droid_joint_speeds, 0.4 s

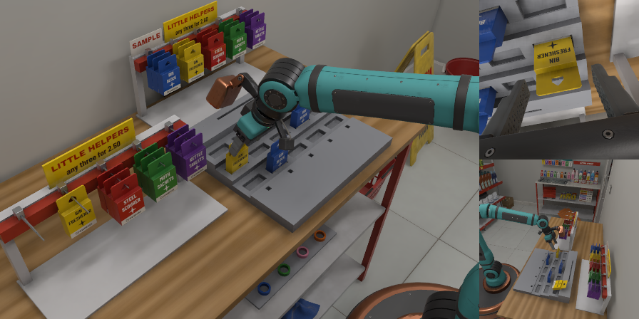R joints 4 -11 113 -8 54 19, 627 -68 132, 39 -14 -91, 34 94 0, 69. Camera 313 716 854, 28 -68 -68, -91 -40 2

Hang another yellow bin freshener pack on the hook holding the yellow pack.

[0.01, 0.00, 0.00, 0.01, 0.00, -0.02, 0.37]
